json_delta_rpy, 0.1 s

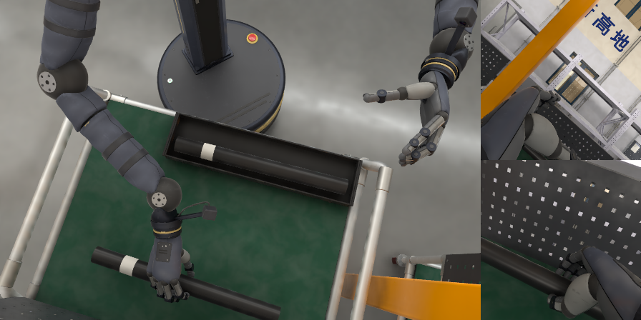R 676 -431 878, 52 -2 -85, 65 -64 41, 34, tips 16 21 124, 21 70 125, 3 70 125, -13 69 122, -28 68 110. L 623 18 1208, -13 -99 2, -95 12 -27, 96, tips 15 12 123, 21 -106 124, 4 -106 125, -13 -107 122, -28 -104 102. Camera 699 -303 1865, -21 12 -97, 49 87 0

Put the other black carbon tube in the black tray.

{"right": {"position": {"x": -10.3, "y": 17.0, "z": 4.9}, "grip": 0.20}}
